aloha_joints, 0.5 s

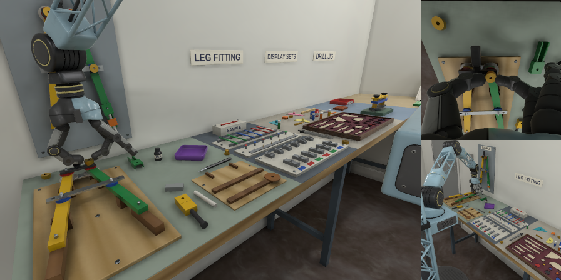R joints -37 56 -12 70 11 55 122, 781 416 60, 0 -2 -100, -14 -99 2, 18, tips 0 -23 157, 30 114 166, 0 19 159, -30 114 165. Torso joints 488. Camera 140 532 297, 71 -63 -33, -67 -74 -4
[-0.646, 0.984, -0.211, 1.225, 0.190, 0.962, 2.125, 0.12, 0.000, -0.023, 0.157, 0.030, 0.114, 0.166, 0.000, 0.019, 0.159, -0.030, 0.114, 0.165, 0.488]

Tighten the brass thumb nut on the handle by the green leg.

[-0.540, 0.942, -0.005, 1.276, -0.023, 0.913, 1.315, 0.17, 0.000, -0.025, 0.157, 0.030, 0.122, 0.160, 0.000, 0.024, 0.160, -0.030, 0.122, 0.159, 0.488]
